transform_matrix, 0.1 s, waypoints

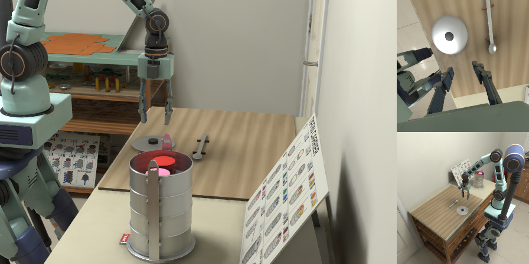R 388 85 992, -1 -1 -100, 100 3 -1, 57. Base. Camera 748 -1457 1552, -14 92 -36, 99 16 2
matrix: -0.030 1.000 -0.010 0.388 0.999 0.029 -0.014 0.085 -0.013 -0.010 -1.000 0.992; gripper: 0.057
base: 0.000 0.000 0.000

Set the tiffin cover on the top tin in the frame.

matrix: -0.029 1.000 -0.006 0.373 1.000 0.029 0.003 0.131 0.003 -0.006 -1.000 0.976; gripper: 0.056
